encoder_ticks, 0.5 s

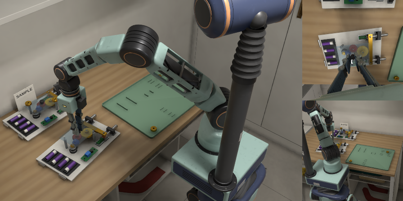R joints -52 42 -35 94 29 53 -10, 503 241 104, 0 0 -100, 27 -96 0, 16. Torso joints 366. Base. Camera -357 794 1068, 50 -58 -64, -75 -66 0
1458,2525,1647,3120,2376,2651,1934,16,366,0,0,2048

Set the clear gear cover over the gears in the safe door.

1464,2534,1654,3123,2382,2638,1929,9,366,0,0,2048
